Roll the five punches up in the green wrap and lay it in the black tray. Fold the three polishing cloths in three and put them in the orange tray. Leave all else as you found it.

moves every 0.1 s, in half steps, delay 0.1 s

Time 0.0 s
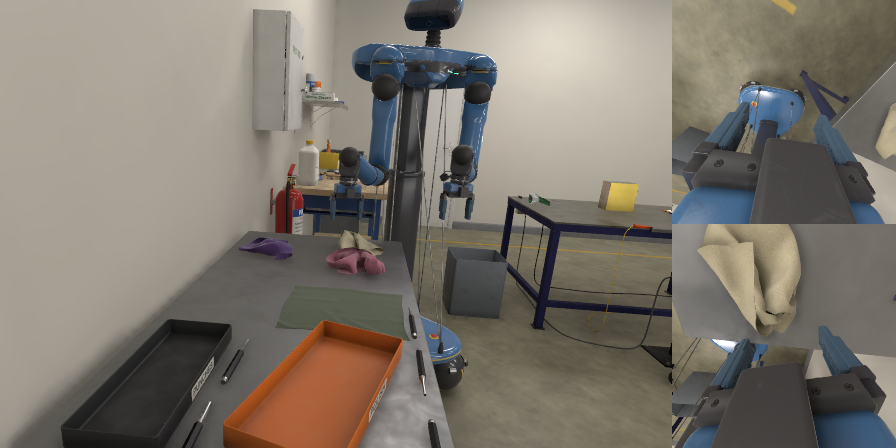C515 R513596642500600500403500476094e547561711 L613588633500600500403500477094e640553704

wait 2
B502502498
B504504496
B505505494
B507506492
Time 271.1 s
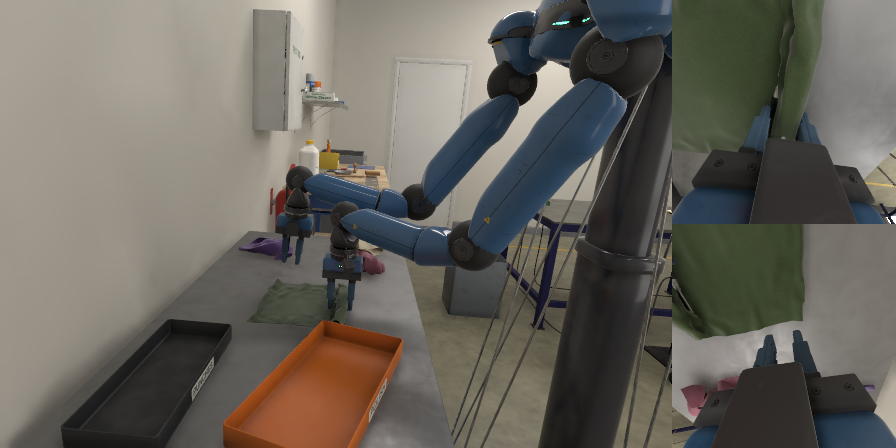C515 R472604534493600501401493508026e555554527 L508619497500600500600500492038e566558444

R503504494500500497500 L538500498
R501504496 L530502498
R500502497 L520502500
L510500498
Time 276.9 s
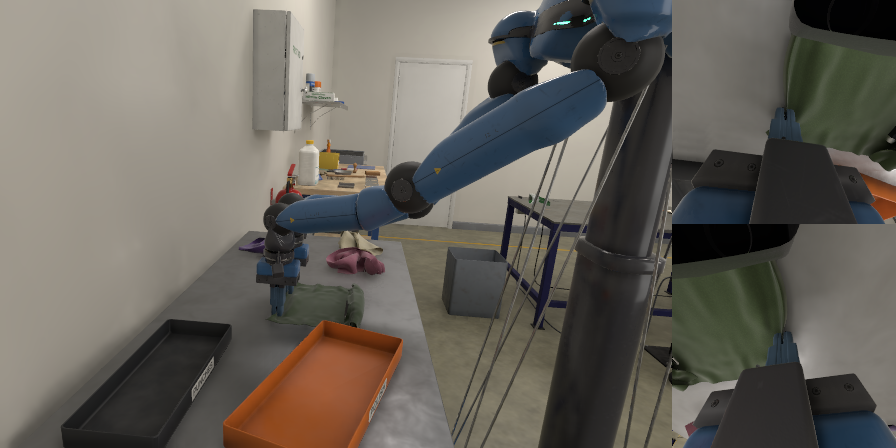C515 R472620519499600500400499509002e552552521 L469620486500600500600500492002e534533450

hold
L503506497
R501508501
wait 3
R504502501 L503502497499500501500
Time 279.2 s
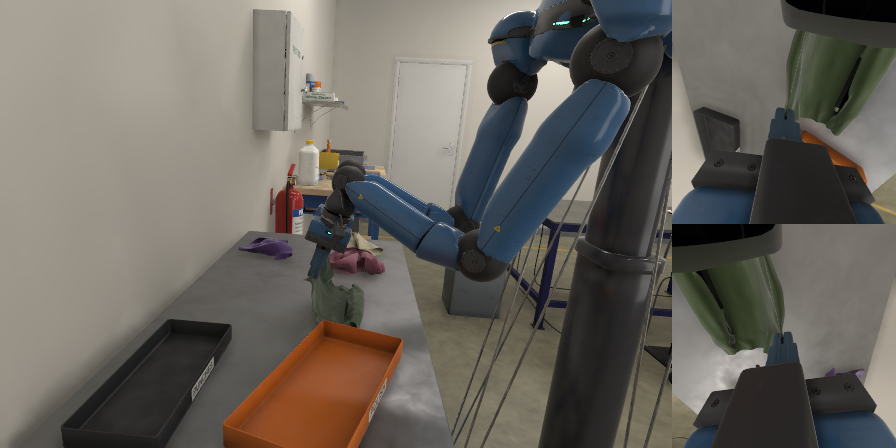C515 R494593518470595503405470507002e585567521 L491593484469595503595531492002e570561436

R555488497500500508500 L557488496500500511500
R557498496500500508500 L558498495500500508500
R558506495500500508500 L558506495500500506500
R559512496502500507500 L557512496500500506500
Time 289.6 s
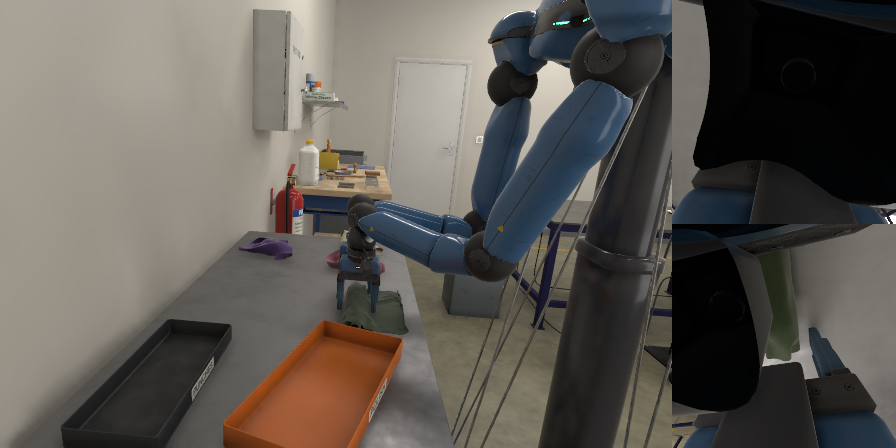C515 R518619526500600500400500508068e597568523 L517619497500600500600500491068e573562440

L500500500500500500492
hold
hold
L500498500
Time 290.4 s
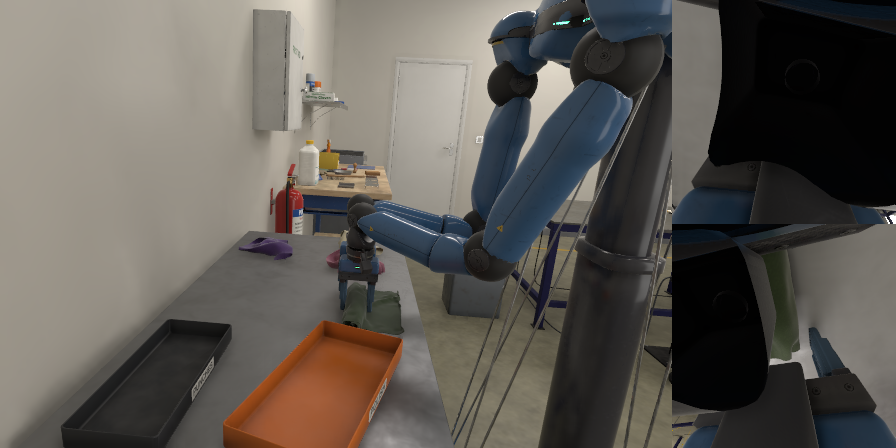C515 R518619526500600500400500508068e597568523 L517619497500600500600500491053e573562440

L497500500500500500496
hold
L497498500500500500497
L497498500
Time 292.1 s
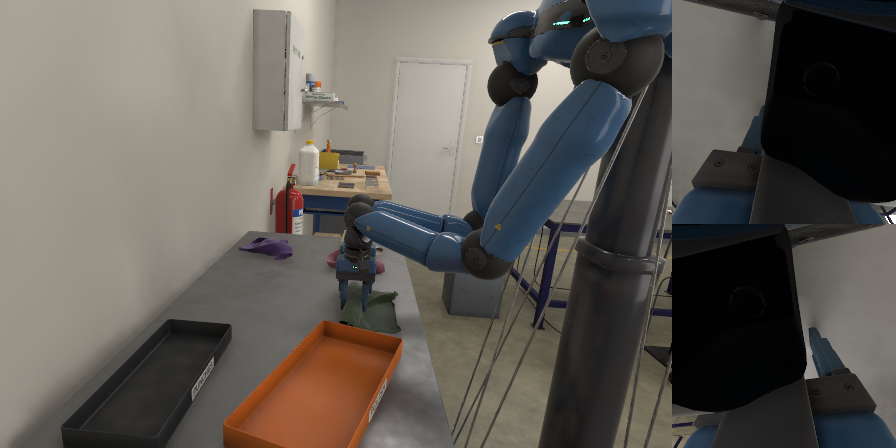C515 R518619526500600500400500508068e597568523 L515619497500600500600500491041e572561441

hold
hold
hold
R500500500500500500490
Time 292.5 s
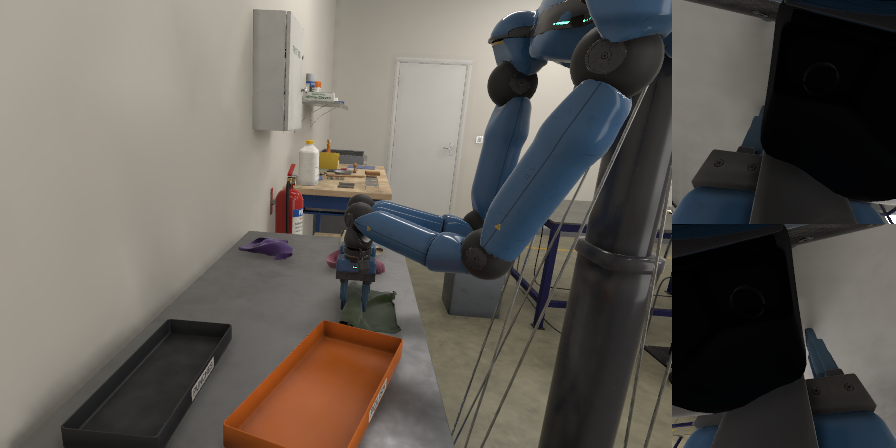C515 R518619526500600500400500508058e597568523 L515619497500600500600500491041e572561441

hold
hold
hold
R500498500500500500491
hold
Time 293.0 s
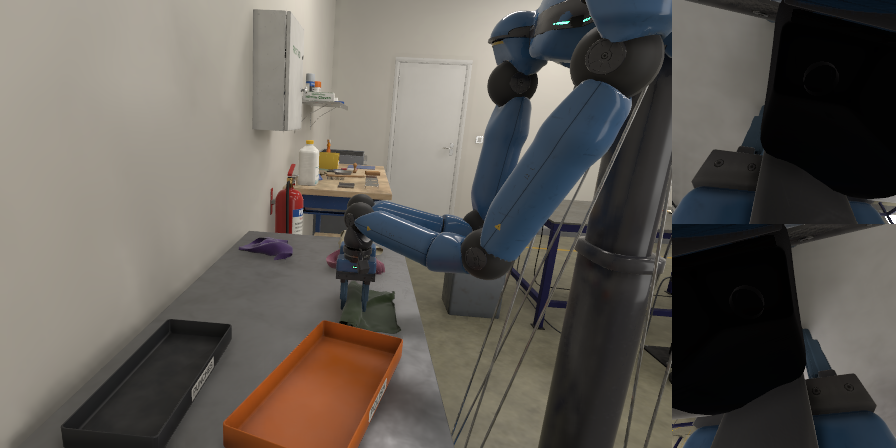C515 R518619526500600500400500508041e597568523 L515619497500600500600500491041e572561441

hold
hold
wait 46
R500500500500500500490
hold
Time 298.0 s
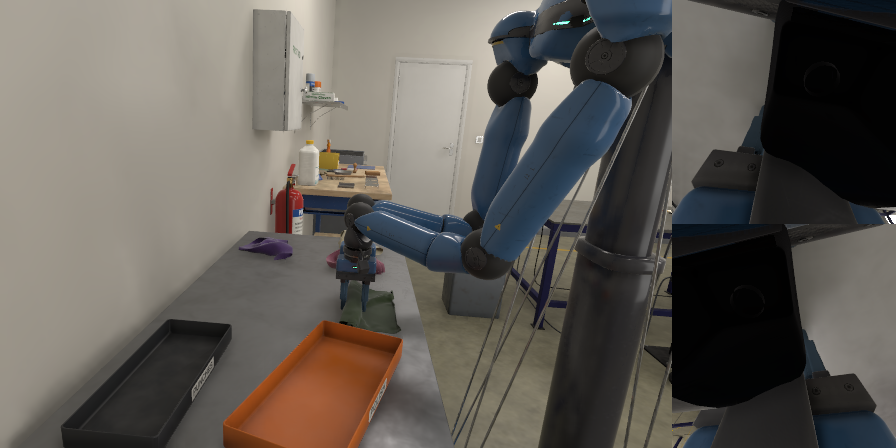C515 R518619526500600500400500508039e597568523 L515619497500600500600500491040e572561441

hold
hold
hold
hold
R501500499500500500490
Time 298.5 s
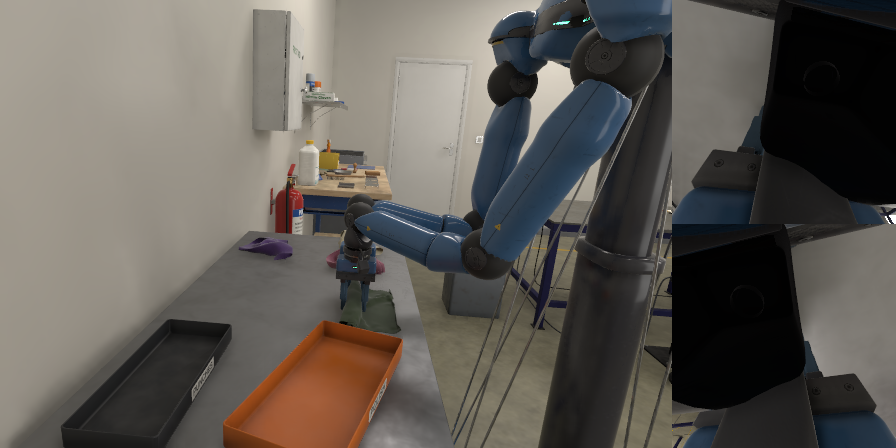C515 R518619526500600500400500508029e597568523 L515619497500600500600500491040e572561441

hold
hold
hold
R500500500500500500490
hold
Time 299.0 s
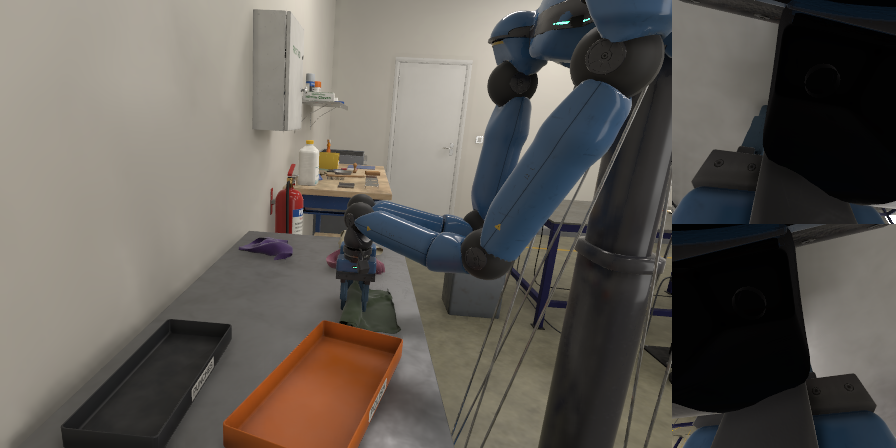C515 R518619525500600500400500508019e597568523 L515619497500600500600500491040e572561441

hold
hold
R500500500500500500495
R500500500500500500495
hold
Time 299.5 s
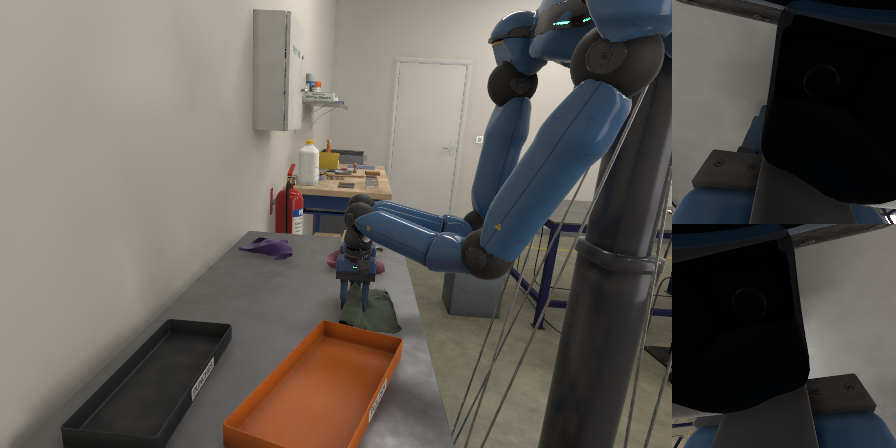C515 R518619525500600500400500508006e597568523 L515619497500600500600500491040e572561441

R500500500
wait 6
L500502500500500500504
L500504500500500500508
hold
L503502500500498500512
L506500500
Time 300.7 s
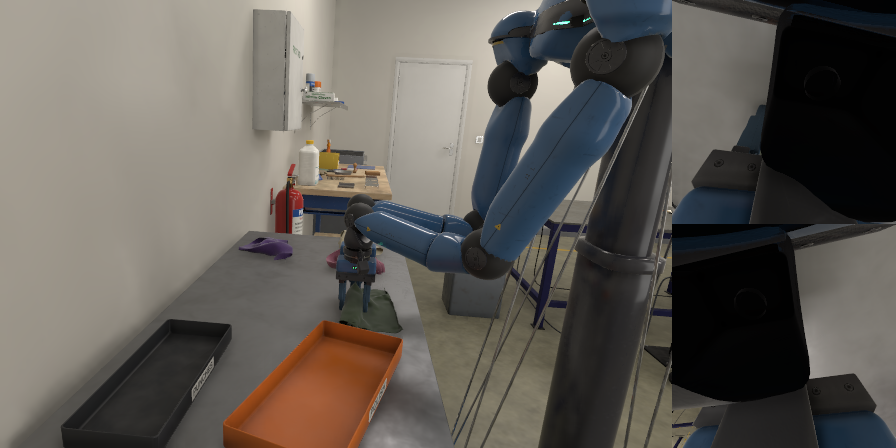C515 R518619525500600500400500508006e597568523 L515619497500600500600500491048e572561441

L507500498500500500504
L506500500
L504500501
L503500500
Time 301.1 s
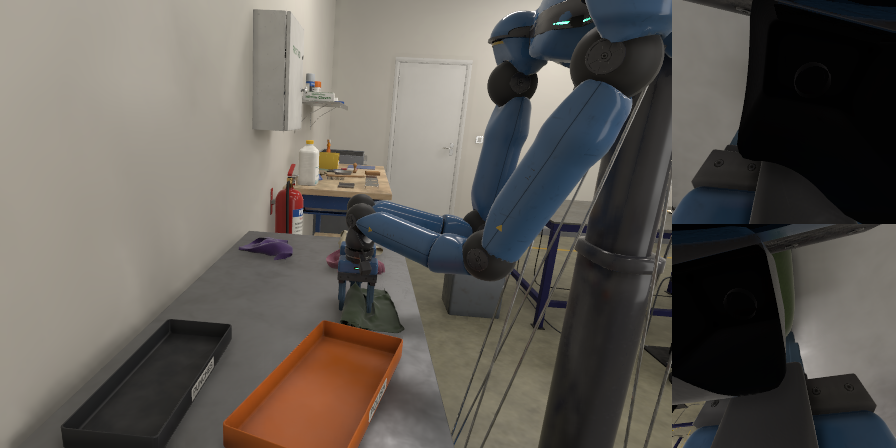C515 R518619525500600500400500508006e597568523 L517619497500600500600500492058e573561440

L501498499
L499484499
L497466497500500500503
L499456496
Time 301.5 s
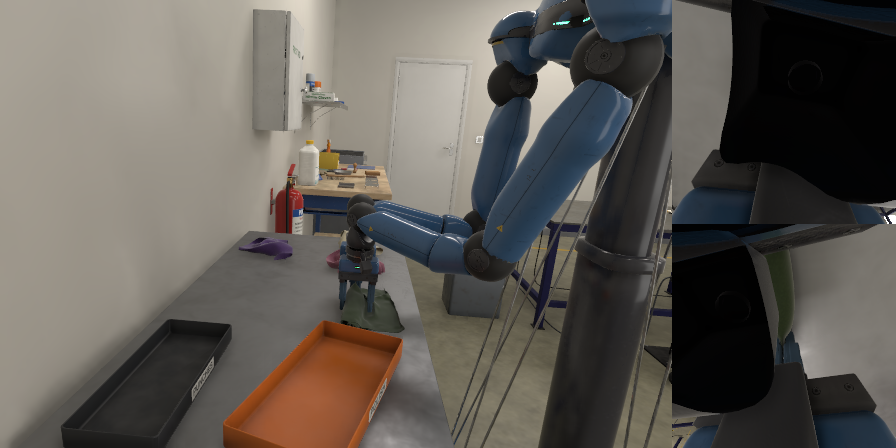C515 R518619525500600500400500508006e597568523 L517617497500600500600500492058e573561440

L498456490500500500508
L494466466
L490478441
L490488427
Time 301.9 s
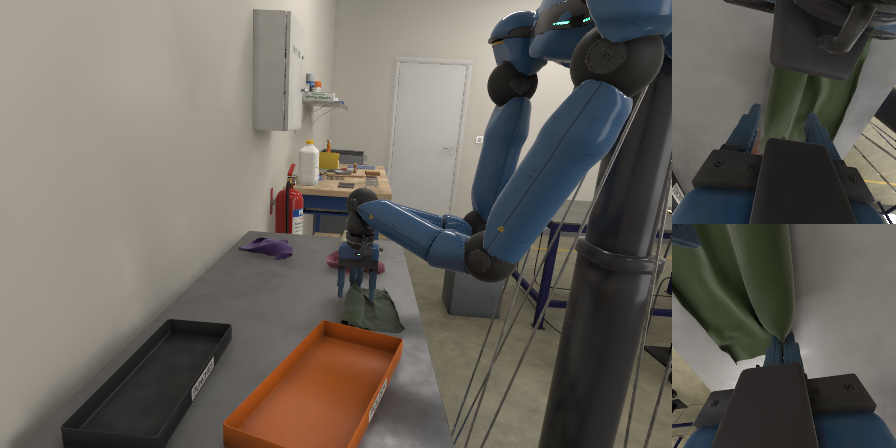C515 R518619525500600500400500508006e597568523 L515609491500600500600500492066e574563436

L490494424
L492504437
L495514456
L497522475
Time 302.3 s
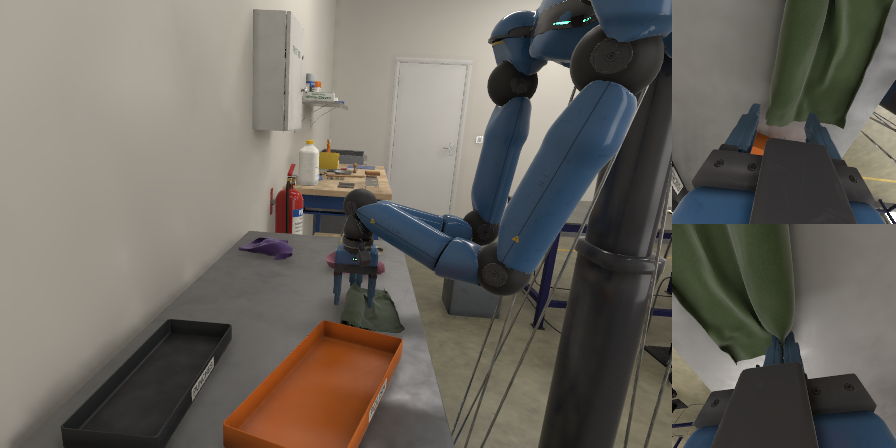C515 R518619525500600500400500508006e597568523 L513608477500600501600500492066e577565430

L498526484
L500526492
L501524496
L500524500
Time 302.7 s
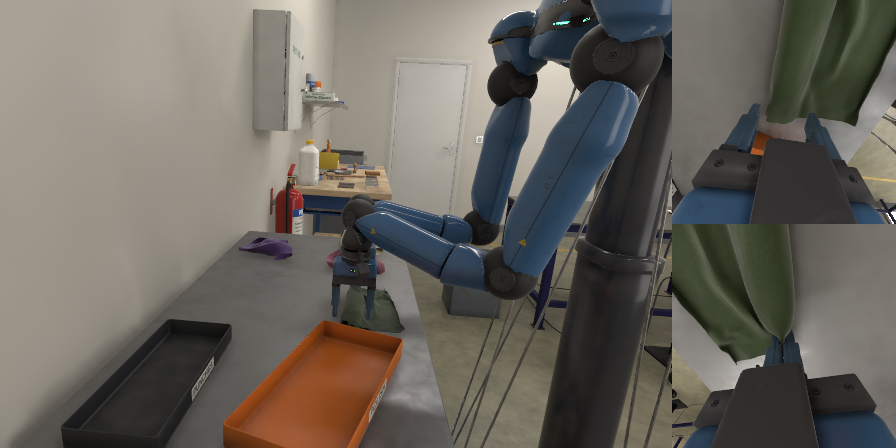C515 R518619525500600500400500508006e597568523 L513613474500600500600500492066e578565428

L500522500
L500518500
L500512500
hold
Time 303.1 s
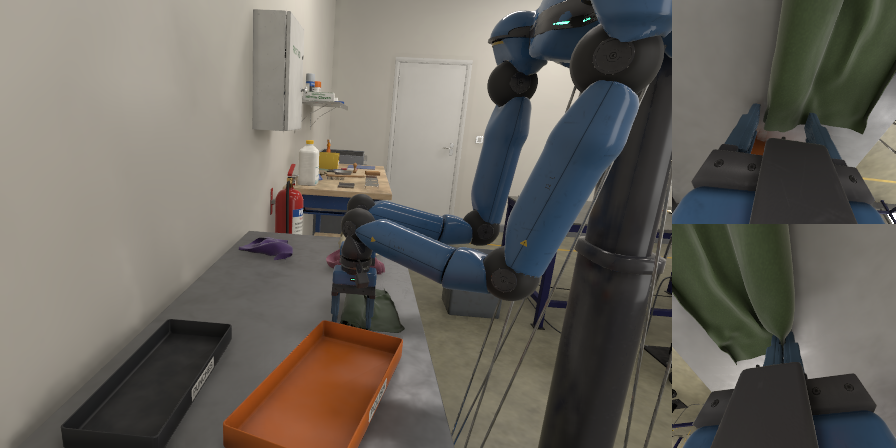C515 R518619525500600500400500508006e597568523 L513618473500600500600500492066e579566428

L500500500
hold
hold
L500500500500500500487
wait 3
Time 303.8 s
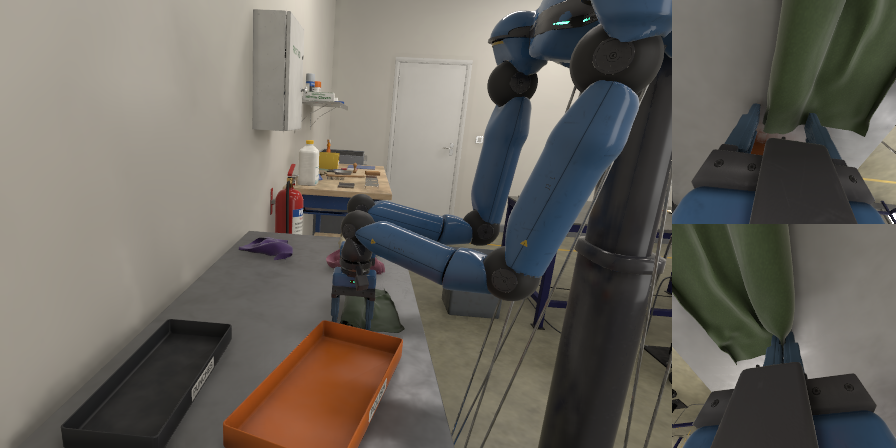C515 R518619525500600500400500508006e597568523 L513619473500600500600500492065e579566428

hold
hold
L501500501500500500490
L501500501500500500490
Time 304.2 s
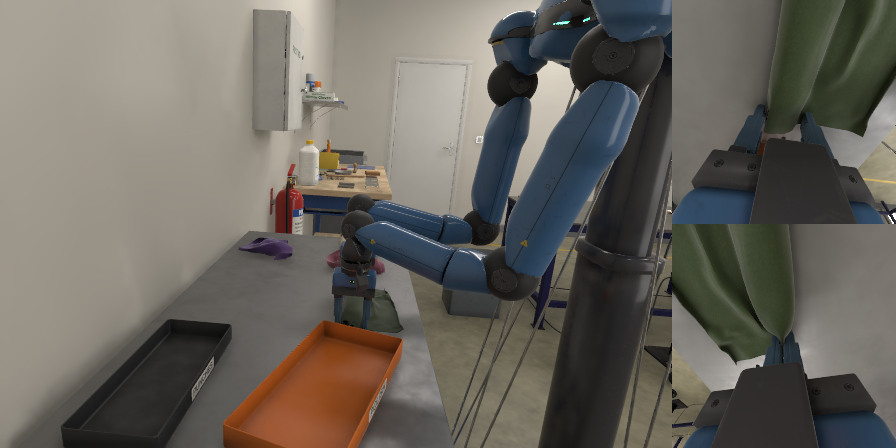C515 R518619525500600500400500508006e597568523 L513619474500600500600500492043e579566428

L501500501500500500496
hold
hold
hold
L500498500500500500490
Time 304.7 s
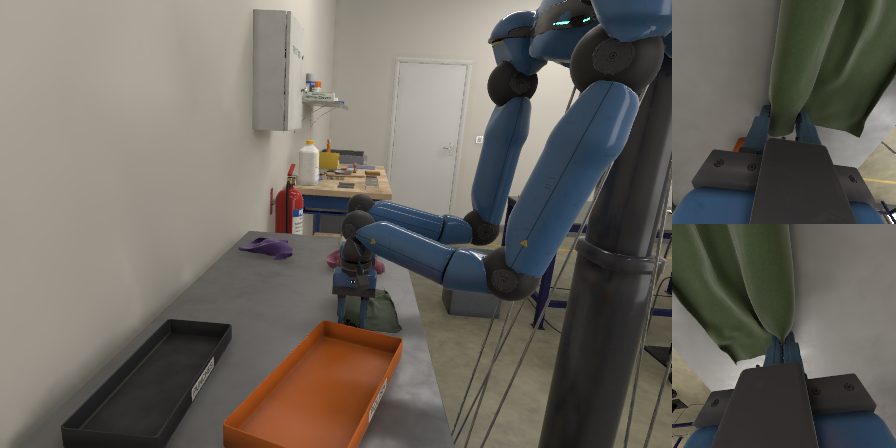C515 R518619525500600500400500508006e597568523 L513619474500600500600500492039e579566428

L499498501500500500490
L499500501500500500497
hold
hold
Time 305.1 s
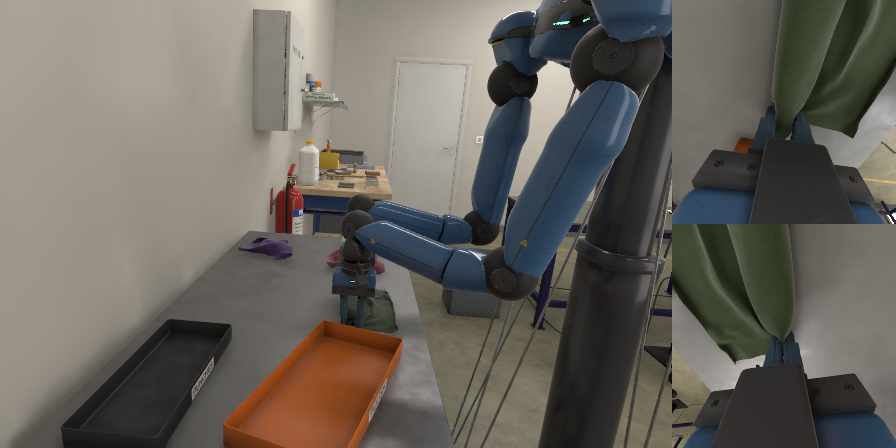C515 R518619525500600500400500508006e597568523 L513619474500600500600500492026e578565428

hold
L500498500500500500490
L500500500500500500490
L500500500500500500497
hold
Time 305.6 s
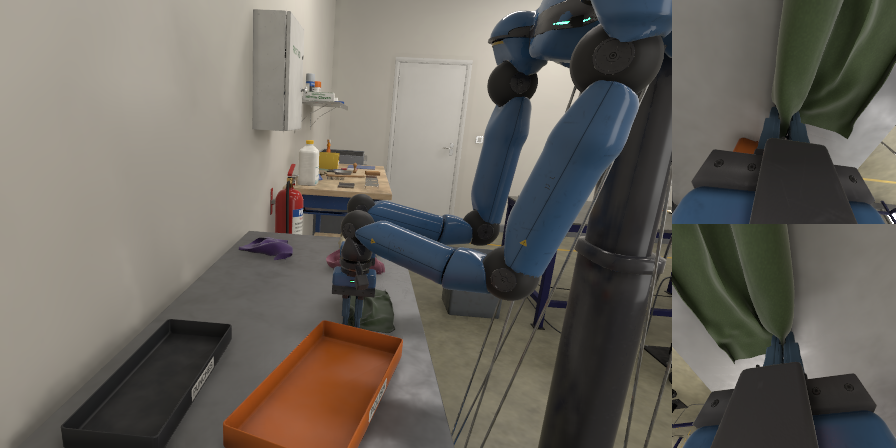C515 R518619525500600500400500508006e597568523 L513619474500600500600500492013e578565428

hold
hold
L500500500500500500493
L501500501500500500493
hold
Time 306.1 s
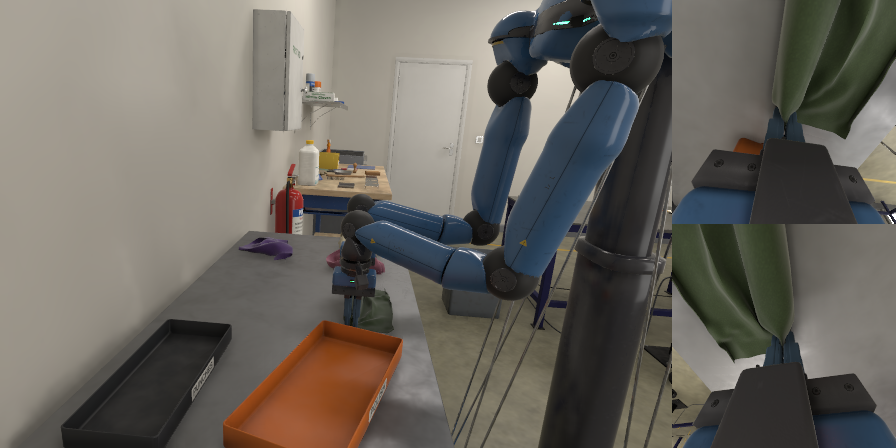C515 R518619525500600500400500508006e597568523 L513619474500600500600500492007e578565428

hold
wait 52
R499494501 L497494500
R497488500 L497488500
R494480500501500499500 L494480500
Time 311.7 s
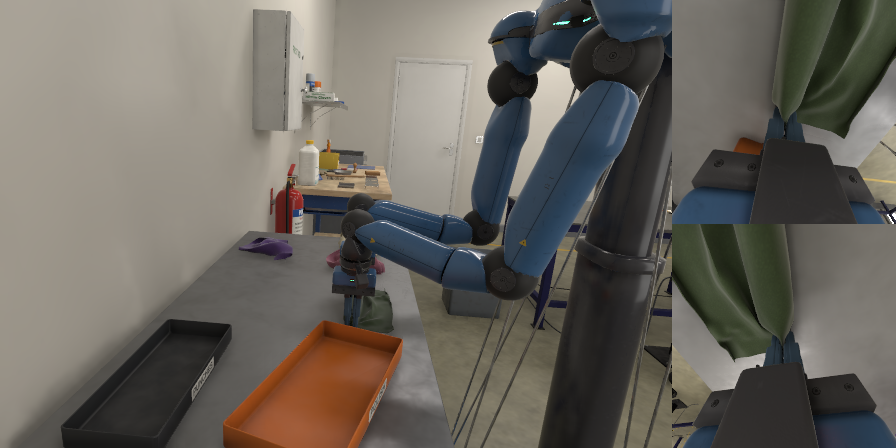C515 R518618525500600500400500508006e597568523 L513618474500600500600500492007e578565428

R492472500 L490472502499500501500
R486466500500500503500 L487466502
R483464500500500506500 L483462503500500506500
R477458500502500510500 L477456500502500510500
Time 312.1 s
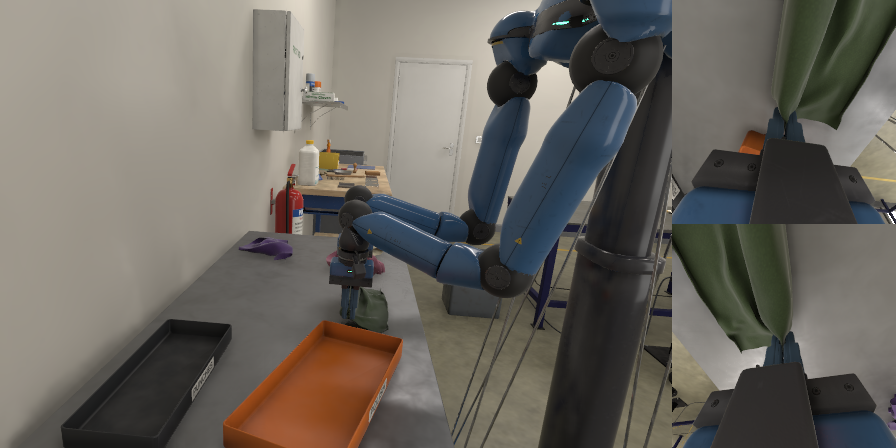C515 R515611525498600500400498508006e594568523 L510611475498600500600502492007e576565430

R473452502502500510500 L472452501500500511500
R469454503502500510500 L468454502500500511500
R466458503502500510500 L466458503502500510500
R460462504500500508500 L462462502502500507500
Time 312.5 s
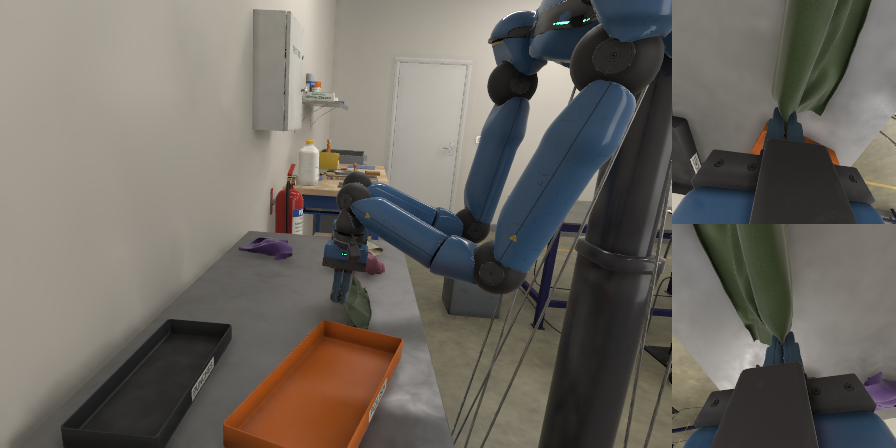C515 R509603526492600502401491508006e591568523 L504603475491600500599509492007e574564431

R458466504500500506500 L458464504500500506500
R455468504500500503500 L453468505
R449470504500500503500 L451470502500500503500
R449476504500500503500 L449474501500500503500
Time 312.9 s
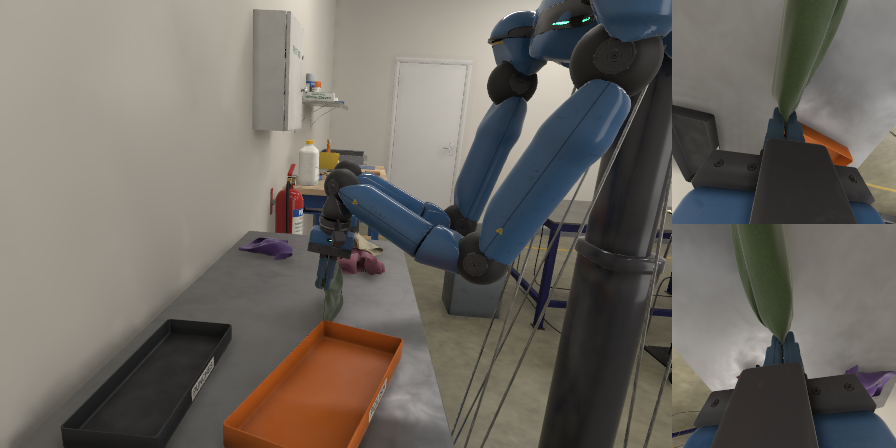C515 R499596527488599502401488508006e582566523 L494596476488599500599512492007e567561434

R449480504500500503500 L449480504500500503500
R448486505 L448486505
R446490504500500500500 L446490504500500500500
R446494504500500497500 L446494504500500497500
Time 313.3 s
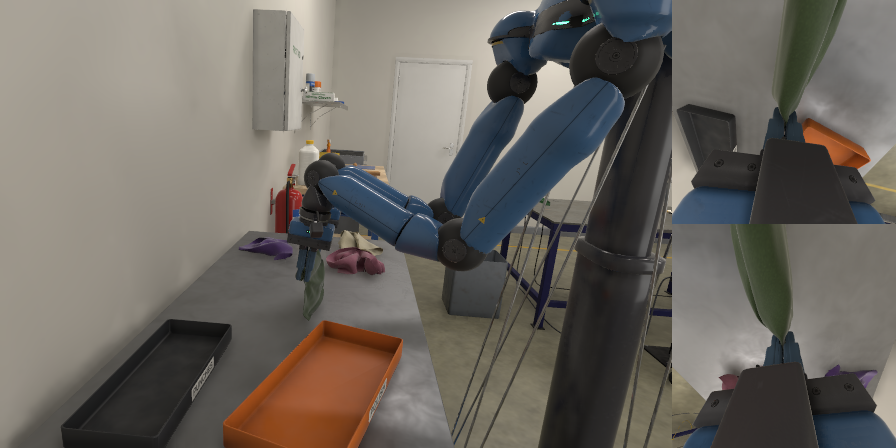C515 R487593528487599502401487508006e571562524 L483593477487599500599513492007e558556438

R449494504499500496500 L449494504500500497500
R458494504 L459494502501500499500
R473494502500500500500 L473494502501500499500
R489494500 L489494500
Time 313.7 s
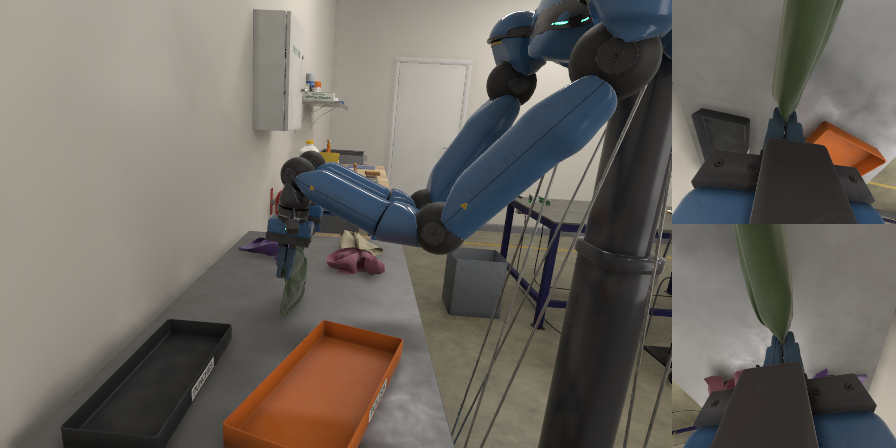C515 R476592529490599501401490508006e559557525 L472592478490599500599510492007e548549441

R500496500500500500500
R503496500
hold
hold
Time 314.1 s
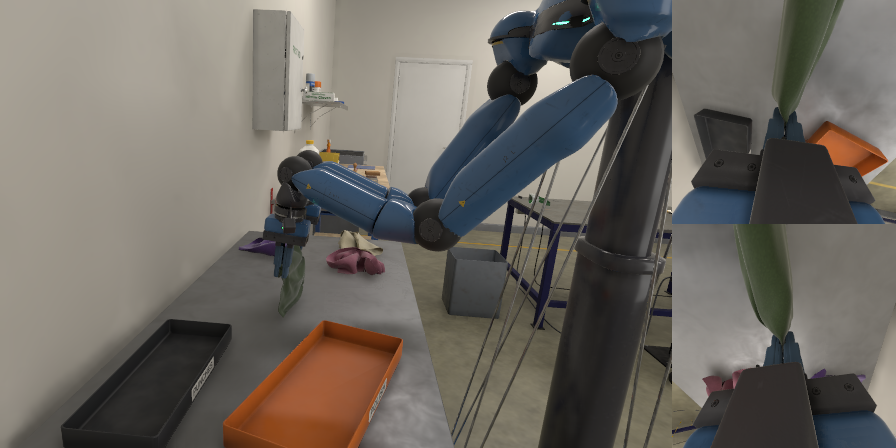C515 R476592528490599501401490508006e558556525 L471592478490599501599510492007e547548441

hold
hold
hold
hold
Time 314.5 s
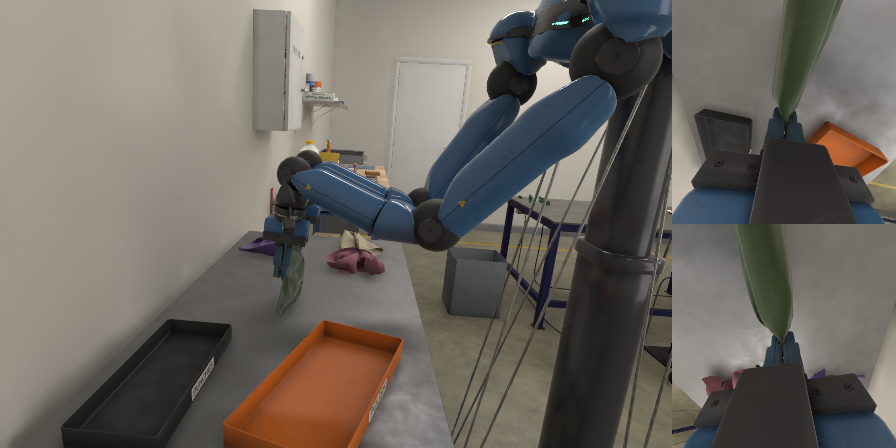C515 R476592528490599501401490508006e558556525 L471592478490599500599510492007e547549441

hold
hold
R511502500 L510504498
R520510500 L518512498
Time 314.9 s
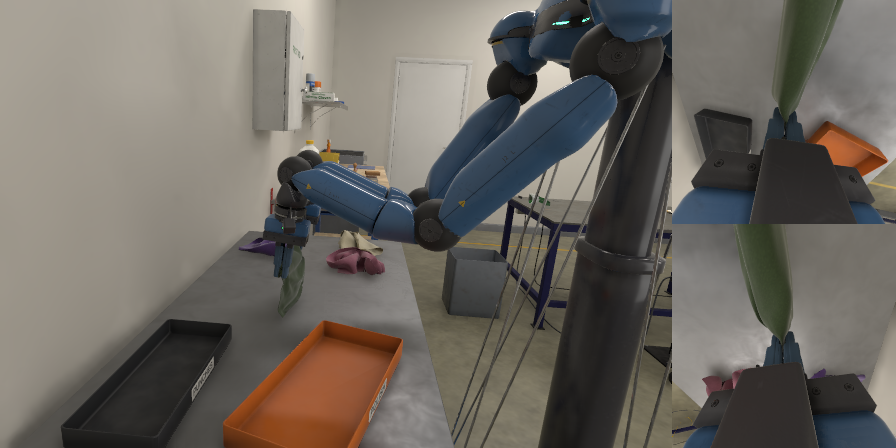C515 R476592528490599501401490508006e558556525 L472592478489599501599511492007e547549441

R530516498 L528518497
R538520498 L537520496
R541524498 L542526496501500499500
R541528498500500497500 L542528496500500497500
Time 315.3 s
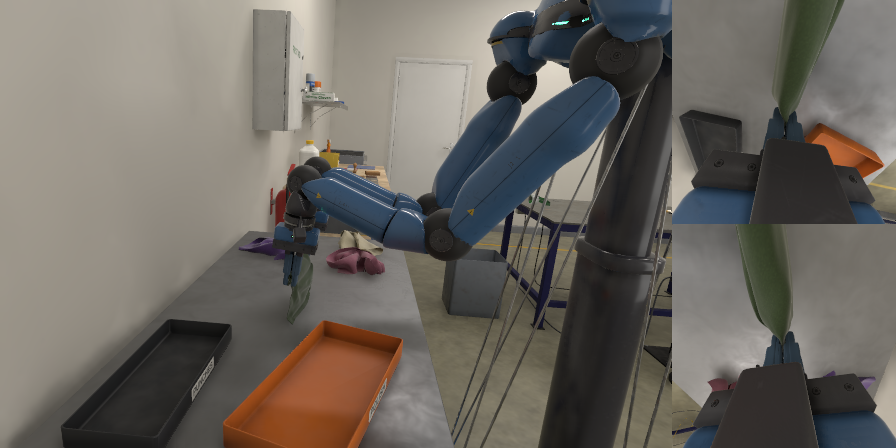C515 R483597528490599501401490508006e565559524 L478597477490599501599510492007e552552440

R542530496499500496500 L541530495499500496500
R542532496500500494500 L542532496500500494500
R542532496500500494500 L542532496501500496500
R542532496499500496500 L542532496501500496500
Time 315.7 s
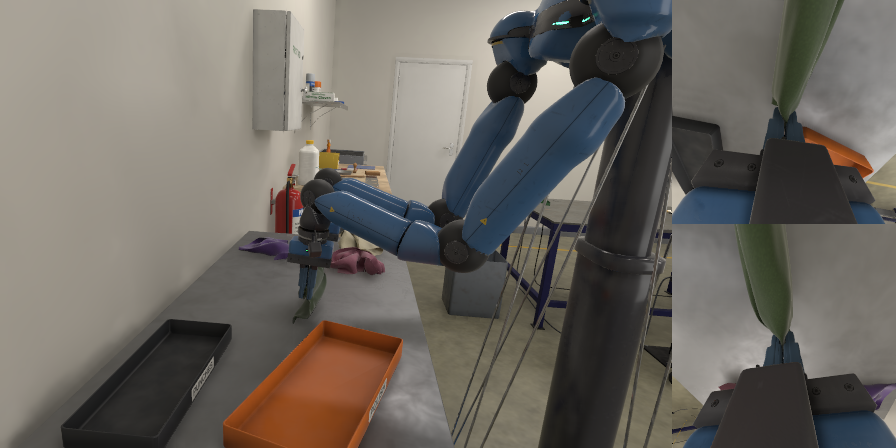C515 R493605527494600501401494508006e575564524 L488605476493600501599507492007e561558436

R541530498499500496500 L541530495500500494500
R538528498500500494500 L537526496
R535524498 L534524497499500496500
R532522498500500497500 L532524498500500494500
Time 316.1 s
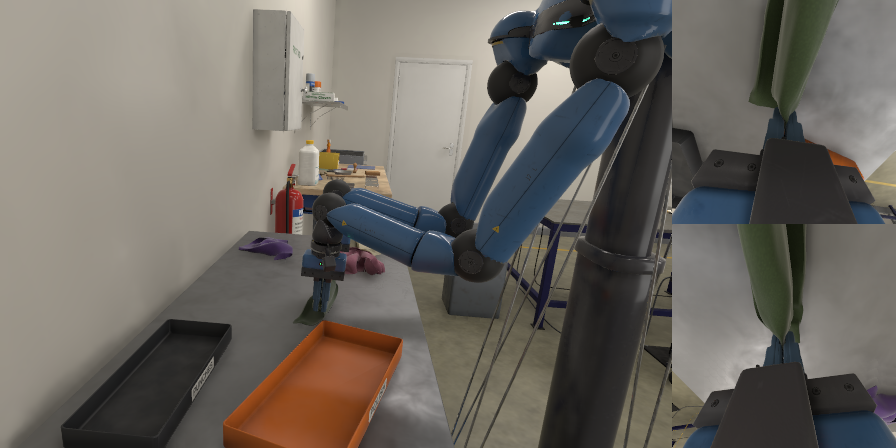C515 R501612527497600500400497508006e582566523 L496612476497600500600503492007e566561434

R530520498500500494500 L531522497500500494500
R530518498500500494500 L530518498
R530516498500500494500 L528514497500500494500
R528514497500500494500 L528512497500500494500
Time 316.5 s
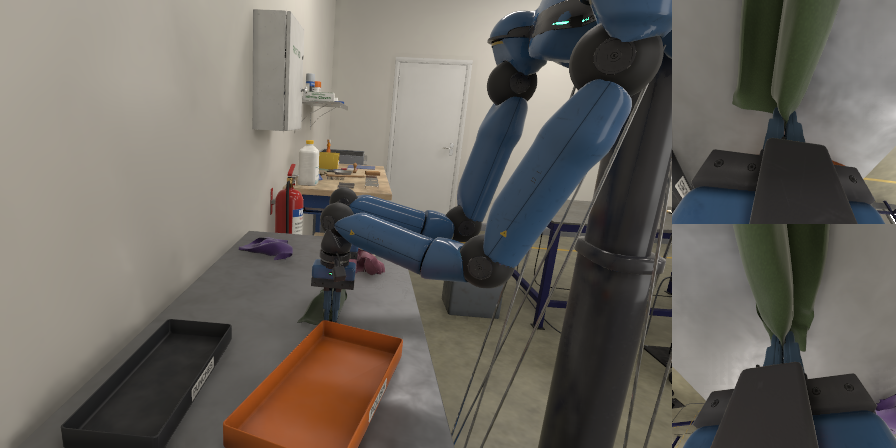C515 R507616526500600500400500508006e585567523 L502616475500600500600500492007e569562433

R527512498500500494500 L527510498500500494500
R525508499 L524508498
R521504498 L521506498
R518504498499500499500 L518504498
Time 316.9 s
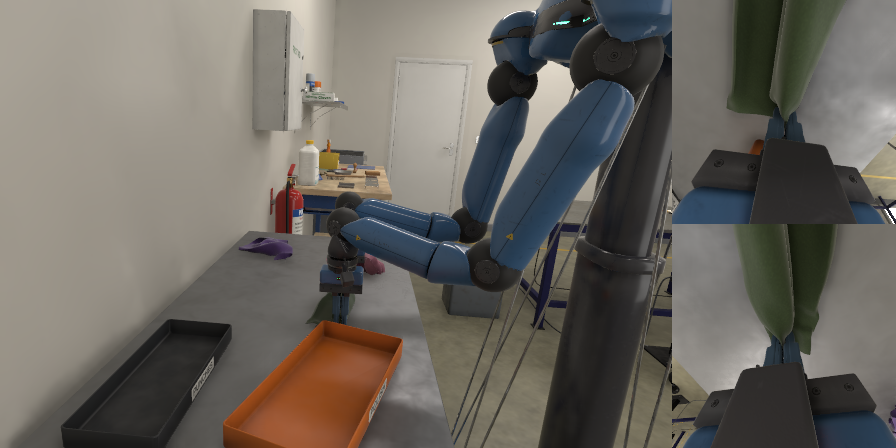C515 R512618526503600500400503508006e589567523 L507618475503600500600497492007e572563432

R516502498 L517502497
R514502500 L516502498
R511502500 L511502500
R508500500 L508502500
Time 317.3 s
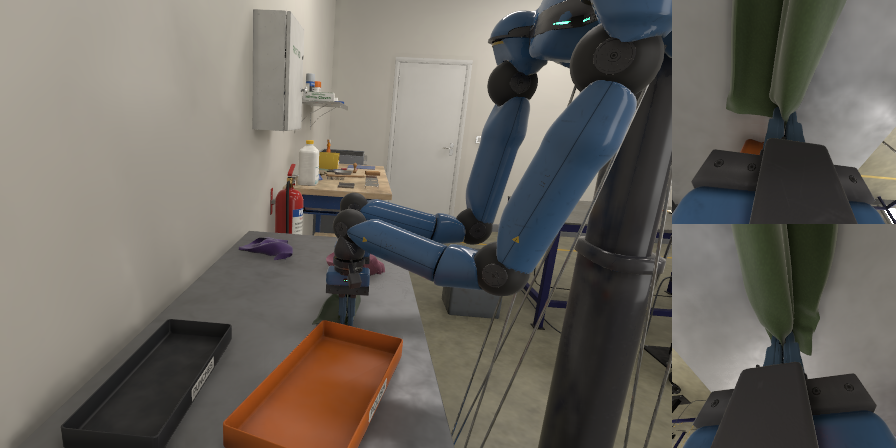C515 R515618525503600499400503508006e593568523 L511619474503600500600497492007e575564430

hold
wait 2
L500498500
hold
hold
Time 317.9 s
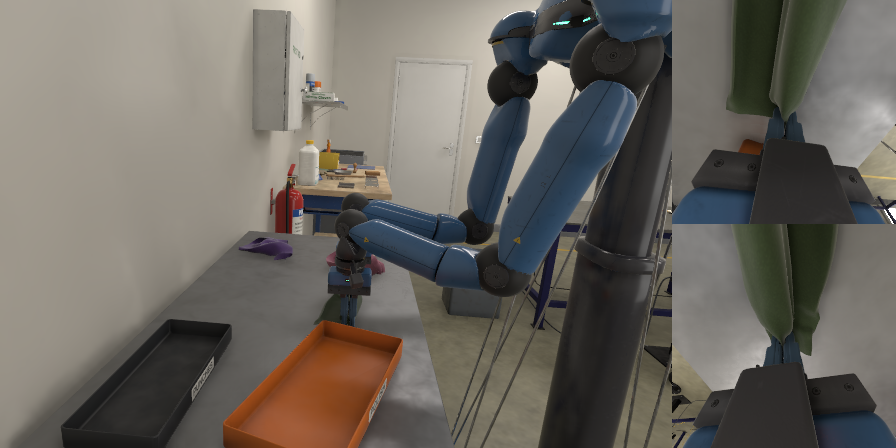C515 R516618525503600499400503508006e593568523 L511618474503600500600497492007e576565430

hold
L500498500
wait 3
R500506500501500496510 L501502499500500500519
R497510500500500492517 L501504499500500497500
R494506500 L501504499
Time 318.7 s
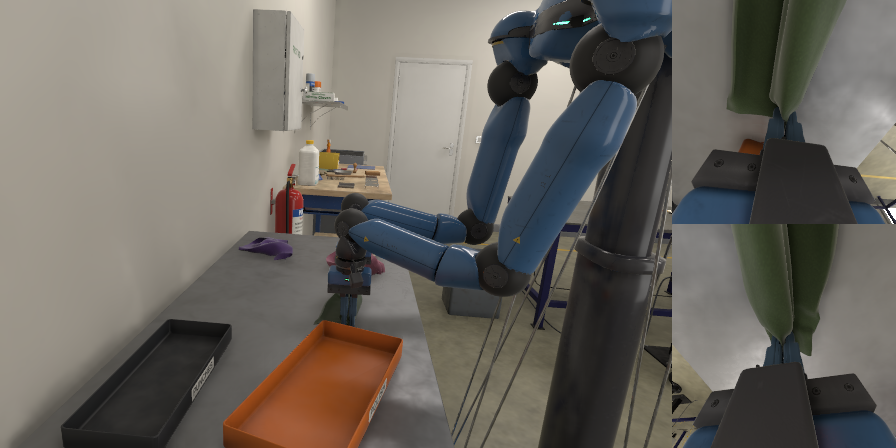C515 R516619525505600500400505508006e591568523 L511619474503600500600497492007e575564430

R493506502500500497524
R490504502
R490504502501500499508
R492504503
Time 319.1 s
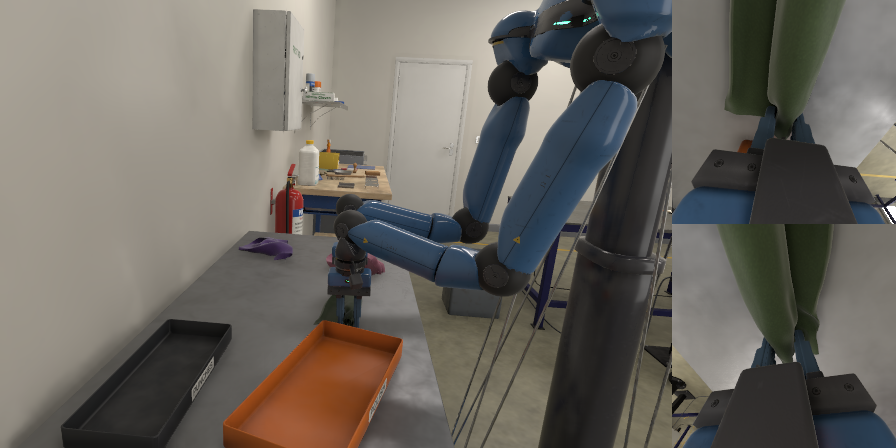C515 R514619525507600500401507508030e590567523 L512619474504600500600496492026e575564430

R492506503500500500507
L499498501
R496506501
R497504500 L499498501
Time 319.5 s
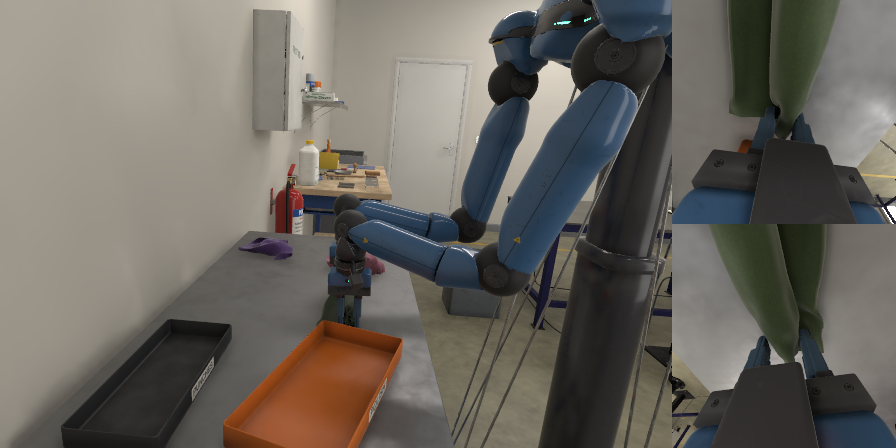C515 R513619526506600500401506508044e588567523 L512619474504600500600496492026e575564430

R499502501 L499494501
R499494501500500500500 L497488500
R497482500500502503500 L497480500500500503500
R499466499500500506500 L497470500
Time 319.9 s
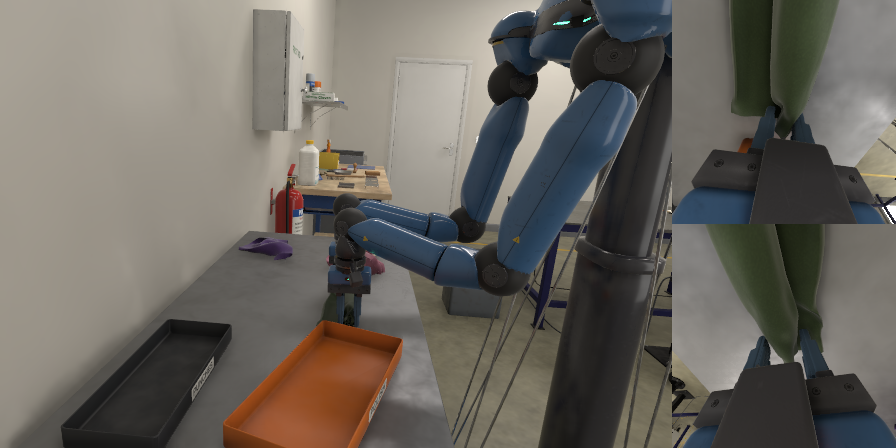C515 R512619526506600500401506508044e588567523 L511617474504600500600496492026e575564430

R499458499500500508500 L497466500501500504500
R499464499502500507500 L494468500501500504500
R497474497501500504480 L493476502500500503497
R486486489 L480488509499500501497
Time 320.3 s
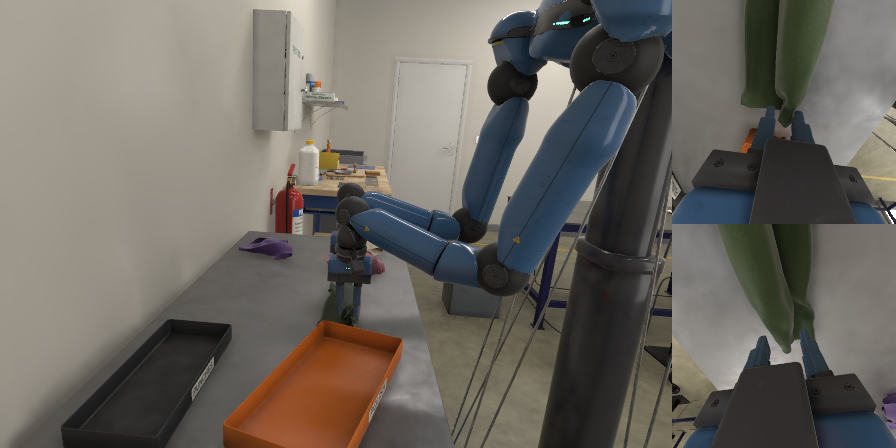C515 R512611526501600501400501509044e589567523 L510611474501600500600499492026e575564430

R476496479 L465498519500500500497
R467500471 L450502526
R461500463 L441502529
R467500465 L450500526
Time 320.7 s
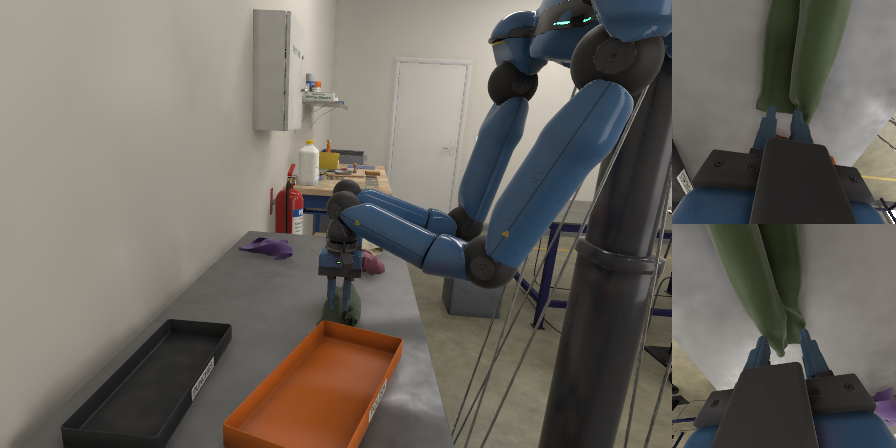C515 R507609522501600501400501509044e585566522 L503610478501600500600499492023e569562434

R477500475499500501500 L465500519
R488498486 L482500510
hold
hold
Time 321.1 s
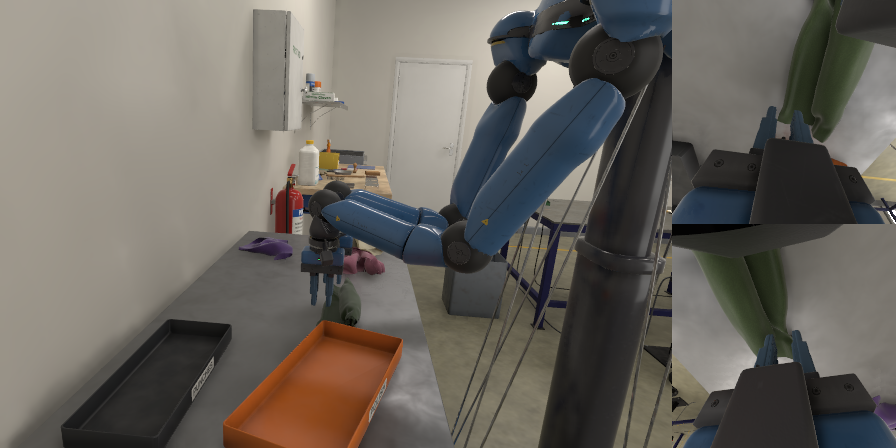C515 R501609516500600501400500509024e580565521 L495610483501600500600499492023e561557439

hold
hold
hold
R498508517 L501506496499500501503
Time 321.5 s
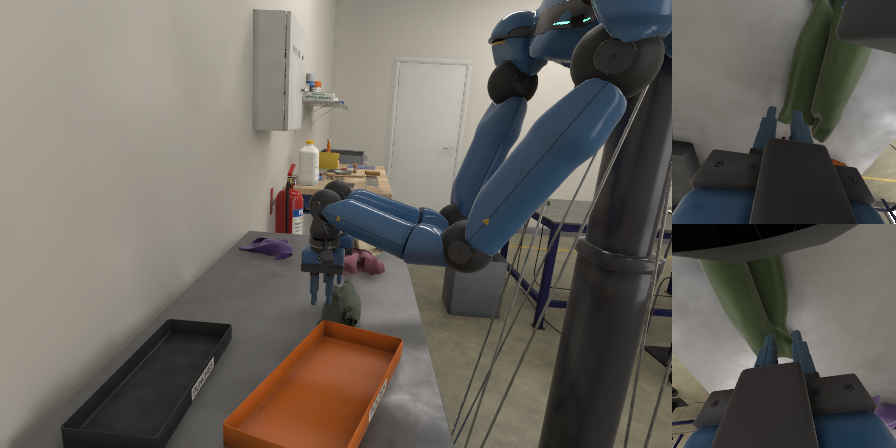C515 R501609516500600500400500509024e580565521 L495610482501600500600499492023e561557439

R496516533 L504516493
R497522538 L505522491
R498526537 L504526493
R498528526 L503526494
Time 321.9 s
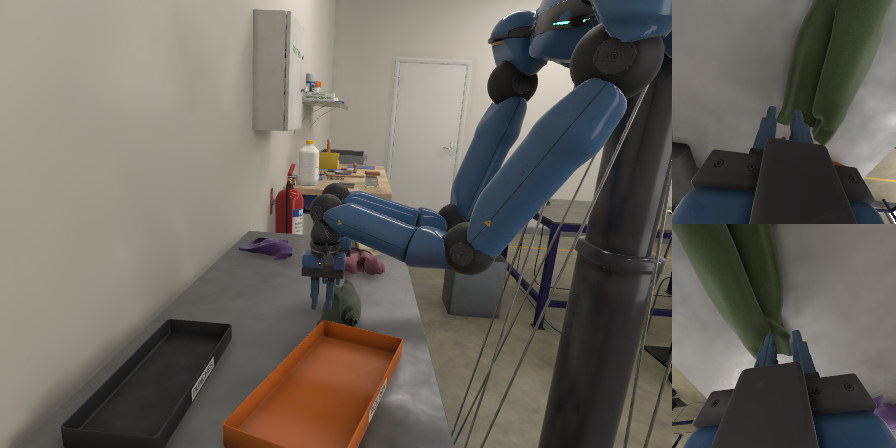C515 R501613523500600500400500508024e580565523 L496614481500600500600500492026e563558438

R500526511500500500500 L501524496
R500522503 L501520496
R501516501 L501514499
hold
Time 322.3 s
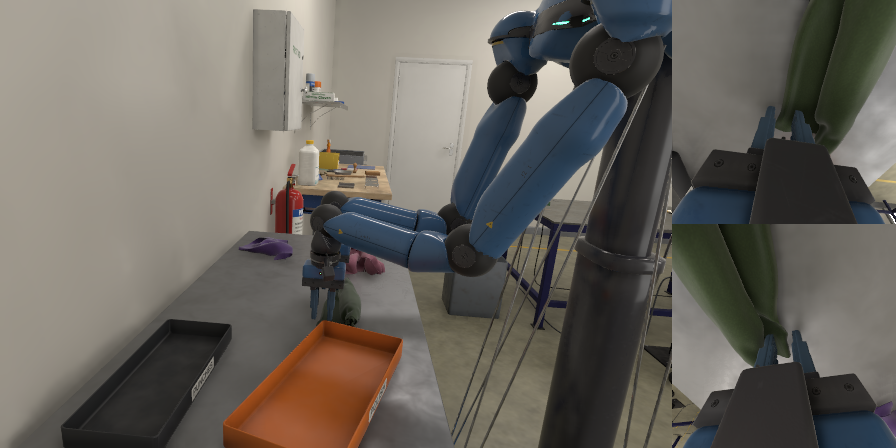C515 R500619525500600500400500508024e580565523 L496619480500600500600500492026e563559437

R501502501
R500500500500500500503
L500500500
R500498500500500500503
hold
